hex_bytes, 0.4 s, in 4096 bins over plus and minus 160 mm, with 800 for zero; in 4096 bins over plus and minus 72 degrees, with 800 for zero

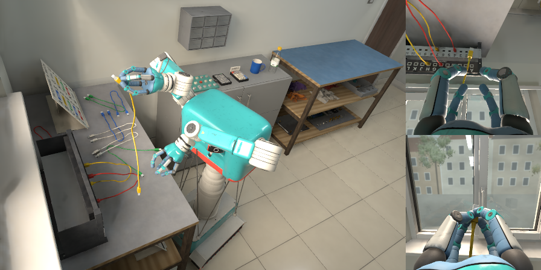R -168 477 755, -81 -28 -51, -55 68 49, 6, tips 0 -1 121, 7 0 123, 0 17 122, -13 0 122. L -49 887 777, -60 71 -38, 80 51 -31, 36, tips 0 25 123, 25 0 123, 0 -25 123, -25 0 123. Base. Camera 1164, 10 66 75, 99 -14 0

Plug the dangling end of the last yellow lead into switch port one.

800800800800800800FFF8008008008008008008008008008008008008668638DF7F67FA84DB74800800800800800800800800800800800800800800800
